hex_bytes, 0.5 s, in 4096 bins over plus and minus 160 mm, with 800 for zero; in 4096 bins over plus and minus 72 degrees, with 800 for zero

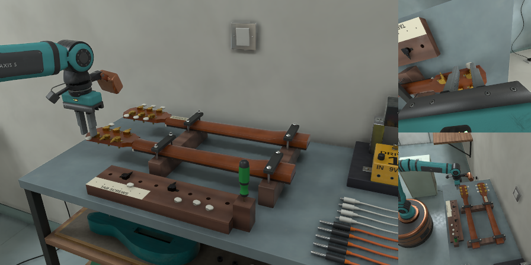R -346 437 979, 1 100 1, -89 1 46, 26. Base. Camera 555, -2 42 91, 100 4 0

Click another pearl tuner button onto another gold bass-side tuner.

A0733584A7FF78B7E3BCB800800800
